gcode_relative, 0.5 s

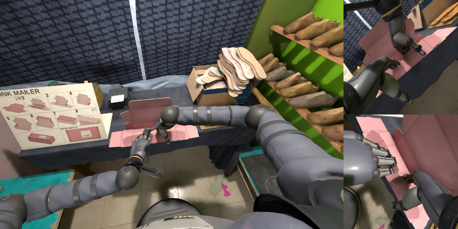R 466 -37 784, -25 -16 -96, 87 40 -29, 82, tips 19 10 126, 21 105 124, 4 108 125, -12 107 122, -28 104 102. L 424 51 776, 37 -10 -92, -90 23 -38, 96, tips 15 12 123, 21 -106 124, 4 -106 125, -13 -107 121, -28 -104 102. Base. Head -10 50. Camera 124 -14 1377, 63 -11 -76, -17 -98 0

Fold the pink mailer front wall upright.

T1 G91 G1 X0.0 Y0.0 Z0.0 A0.0 B0.0 C0.0 S51.8
T1 M100 (thumb) 0.0 6.6 -0.8
T2 M100 (middle) -0.5 0.1 0.9
